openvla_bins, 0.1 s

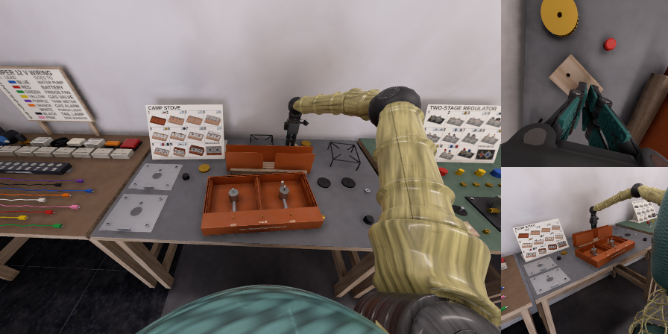R 236 -144 1093, 0 73 68, -10 68 -73, 5. Base. Head -18 43. Camera 693, 0 -74 -68

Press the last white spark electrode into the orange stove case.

128 128 128 128 128 128 0 128 128 128 128 128
